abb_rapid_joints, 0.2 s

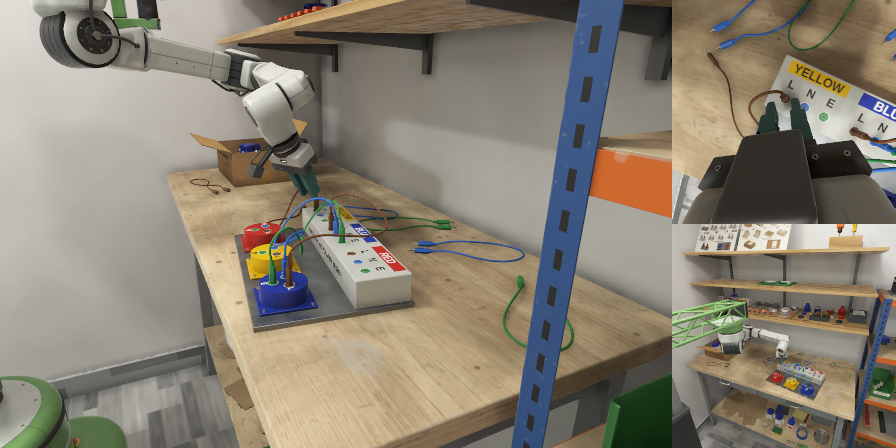R joints -36 81 101 118 -49 -100 -117, 760 -71 118, 43 30 -85, 58 -82 0, 21. Torso joints 543. Base. Camera 550 -1050 387, 25 91 -33, 96 -27 -1
MoveAbsJ [-36.3,80.6,100.7,117.9,-48.9,-99.8,-117.1], vmax, fine, tool0;
g_MoveTo 20.9;
Set_torso [543.0];
Set_base [0.0,0.0,0.0];

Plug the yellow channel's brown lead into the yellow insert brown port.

MoveAbsJ [-39.3,84.8,98.0,121.0,-53.2,-97.2,-111.2], vmax, fine, tool0;
g_MoveTo 27.8;
Set_base [-0.1,0.0,0.0];
